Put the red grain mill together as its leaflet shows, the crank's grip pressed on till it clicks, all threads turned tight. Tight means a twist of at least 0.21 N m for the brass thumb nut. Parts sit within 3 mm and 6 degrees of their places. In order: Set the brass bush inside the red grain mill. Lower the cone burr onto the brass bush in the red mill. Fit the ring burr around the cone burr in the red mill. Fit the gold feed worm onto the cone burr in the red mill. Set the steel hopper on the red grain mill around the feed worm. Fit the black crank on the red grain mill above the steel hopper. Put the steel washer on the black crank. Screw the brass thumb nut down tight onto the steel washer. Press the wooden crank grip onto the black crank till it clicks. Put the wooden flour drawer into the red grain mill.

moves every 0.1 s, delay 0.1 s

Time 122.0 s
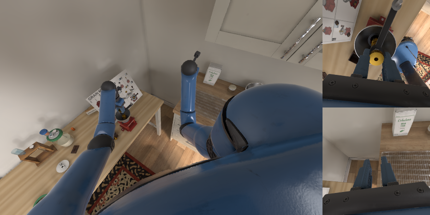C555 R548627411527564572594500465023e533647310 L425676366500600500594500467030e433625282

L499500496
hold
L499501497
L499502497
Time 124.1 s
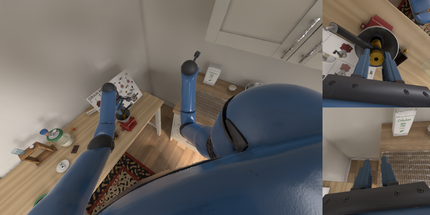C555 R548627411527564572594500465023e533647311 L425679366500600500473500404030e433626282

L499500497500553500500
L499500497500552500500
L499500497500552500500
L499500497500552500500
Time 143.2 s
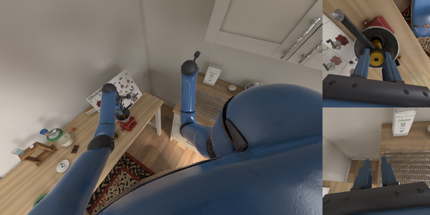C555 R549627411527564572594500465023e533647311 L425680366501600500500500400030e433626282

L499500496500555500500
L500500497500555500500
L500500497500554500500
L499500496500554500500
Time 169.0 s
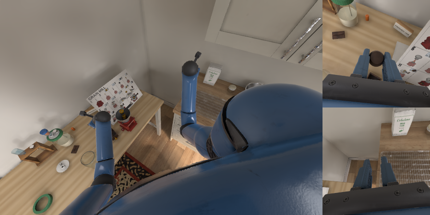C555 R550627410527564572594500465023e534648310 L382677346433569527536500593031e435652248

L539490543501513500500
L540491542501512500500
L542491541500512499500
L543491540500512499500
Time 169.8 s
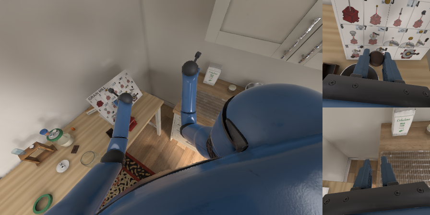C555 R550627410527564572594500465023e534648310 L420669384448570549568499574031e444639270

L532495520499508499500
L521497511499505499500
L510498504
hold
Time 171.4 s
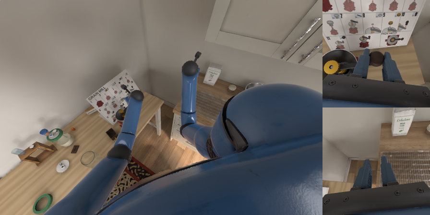C555 R550627410527564572594500465023e534648310 L438669388454572552575500566031e451635274

hold
L499499497
L499499497
L499499497
hold
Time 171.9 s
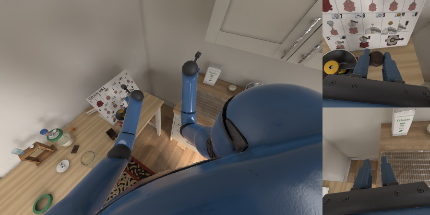C555 R550627410527564572594500465023e534648310 L437669388454572552575500566031e451634274

hold
L499501497
L499502497
L499504497
L499506497
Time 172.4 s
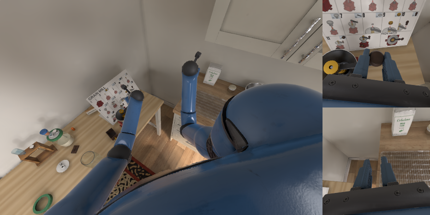C555 R550627410527564572594500465023e534648310 L437670388454572552575500566031e451634274

hold
L499501497
hold
hold
L499506497
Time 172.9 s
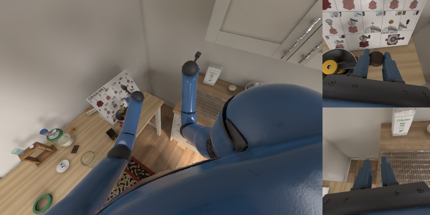C555 R550627410527564572594500465023e534648310 L438671388454572552575500566031e451635274

L499511497
L499511497
L499508497
L499506496
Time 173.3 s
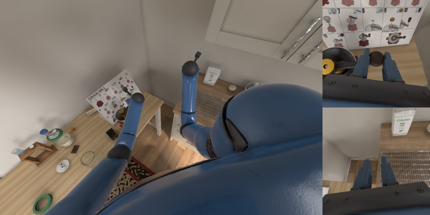C555 R550627410527564572594500465023e534648310 L438675389454572552575500566031e451635274

L499507496
L499509496
L499511496
hold
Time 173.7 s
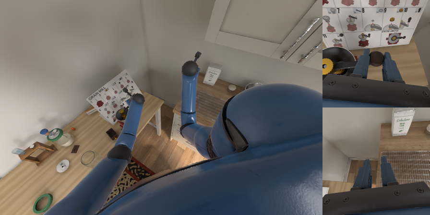C555 R549627411527564572594500465023e534648311 L437676389454571553575500566031e451635274

hold
L499507496
L499503496
L499499496
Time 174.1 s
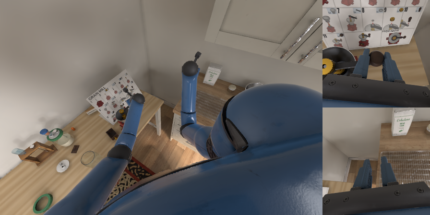C555 R549627411527564572594500465023e534648310 L438676389453571553575500566031e451634274

L499496496
L499496496
hold
hold
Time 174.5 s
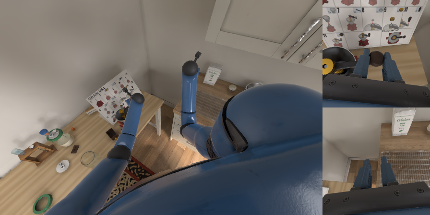C555 R550627410527564572594500465023e534647310 L438675388454572553575500566031e451635273

L499498497
L499500497500500500515
hold
hold
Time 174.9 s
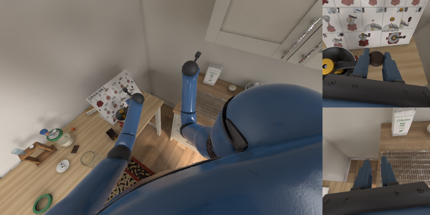C555 R550627410527564572594500465023e534647310 L438675388454572553575500566031e451635273

hold
hold
hold
L500499495
L504492490
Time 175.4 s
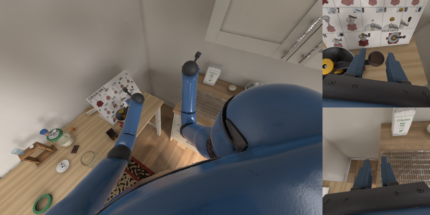C555 R550627410527564572594500465023e534648310 L438675388454572553575500566046e451635274

L510484485
L514480479501501500500
L515481472502501500491
L512488464503502500500
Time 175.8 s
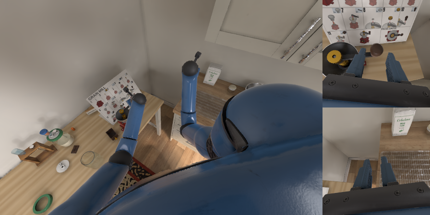C555 R550627410527564572594500465023e534648310 L443668382455571554576499565046e453639269

L508497457504503499500
L501508452504502500500
L494517451502501500500
L486524453500500500500
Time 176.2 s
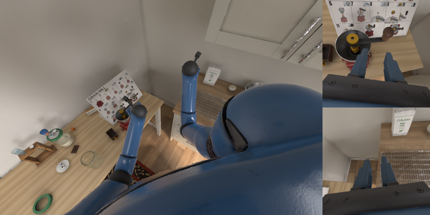C555 R549627410527564572594500465023e534648310 L446668363457568559578495562037e452650252

L480528457499499501500
L476531460497497502500
L474532463497496501500
L472533466497495501500
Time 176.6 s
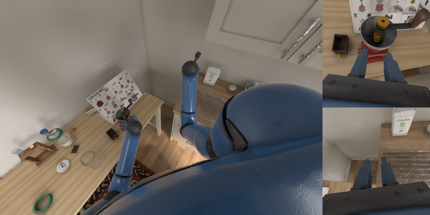C555 R550627410527564572594500465023e534648310 L437680346455569556577498564037e447657233

L470535468496495501500
L468536471496495501500
L468537474497494500500
L469538478498494500500
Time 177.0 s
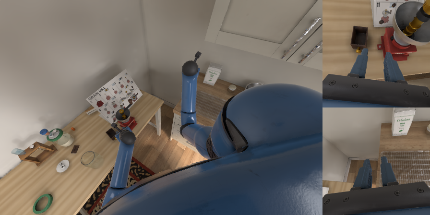C555 R550627410527564572594500465023e534648310 L424695333450572549572502570037e444659221

L471537483500494499500
L478531490501496499500
L487522496502498499500
L494512499
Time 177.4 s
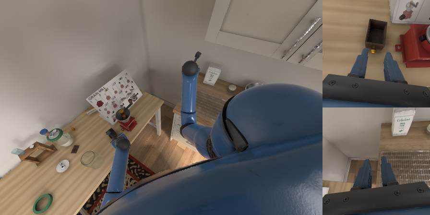C555 R550627410527564572594500465023e534648310 L413710327448572545566502575037e443660217

hold
L499500499
hold
L498502499
L495510501501500499500
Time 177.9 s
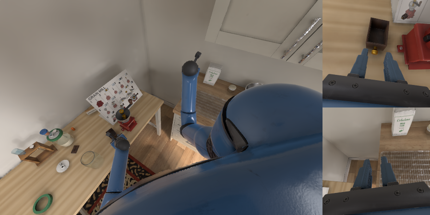C555 R550627410527564572594500465023e534648310 L413711327448572545566501575037e443660217

L491518503
L490522505
L491522506
L493518504500501500500
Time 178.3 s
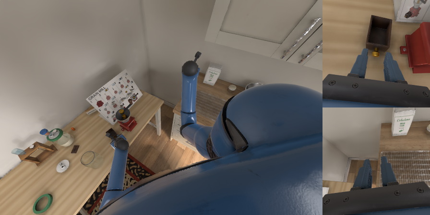C555 R550627410527564572594500465023e534648310 L410718329448572546566500575037e442660220

L495513502
L497506500
hold
hold
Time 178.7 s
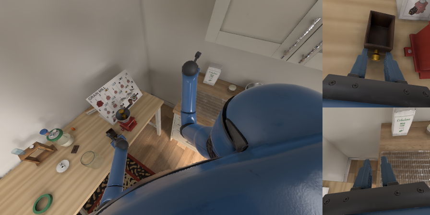C555 R550627410527564572594500465023e534648310 L408723331449572546567500575037e442659223

L499501498500500500464
hold
hold
hold
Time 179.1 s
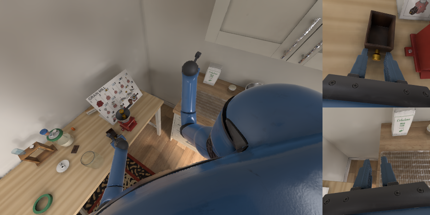C555 R550627410527564572594500465023e534648310 L408723331448572546567500575031e442659223

hold
hold
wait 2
L500488498
L502476498500500501500
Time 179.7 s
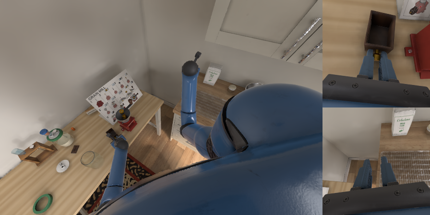C555 R550627410527564572594500465023e534648310 L408723331448572546567500575016e442659223

L510467496500502503500
L519461492501503503500
L529461485501503500500
L538465481502502496500
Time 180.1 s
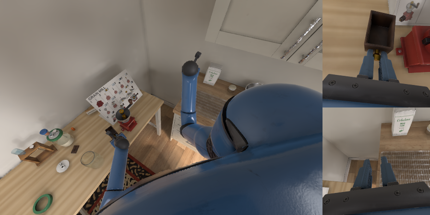C555 R550627410527564572594500465023e534648310 L412709329448571548568502573016e443660218

L547474480502500490500
L553485483502499486500
L555500494501497486500
L555513505499495488500
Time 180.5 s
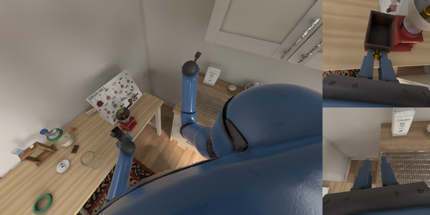C555 R550627411527564572594500465023e534648310 L432697322457575550569491572016e443660210

L547522517499493494500
L536527524499492500500
L526527526499493504500
L518524525499494506500
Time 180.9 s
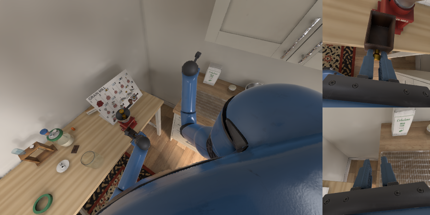C555 R550627410527564572594500465023e534648310 L453705329459579545560486579016e447659223

L512520522499495507500
L508517519499497507500
L503516517498498507500
L499515514498498507500
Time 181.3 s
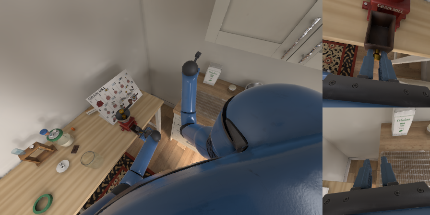C555 R549627410527564572594500465023e534648310 L459715340447575540555494584016e456654240

L494512509499499504500
L491509505
L493504501
L496500498500500500500
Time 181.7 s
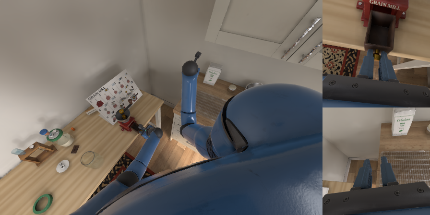C555 R549627410527564572594500465023e534647310 L457721345442572537553499585016e459649250

hold
hold
hold
hold
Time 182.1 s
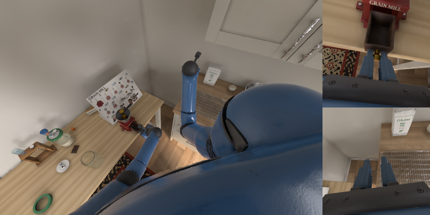C555 R550627410527564572594500465023e534648310 L457721346442572537553499585016e459649251

L500500497
hold
L499499498
hold
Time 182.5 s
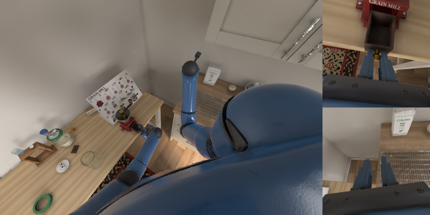C555 R550627410527564572594500465023e534648310 L457721345442572537553499585016e460649251

hold
hold
L496499499
L494499501
L492499502500499501500
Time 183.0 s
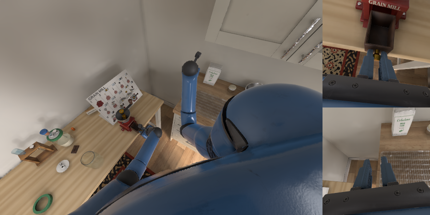C555 R549627410527564572594500465023e534648310 L456721346442572537553499585016e459649251

L492499501
L492499501
L493499501
L495498499
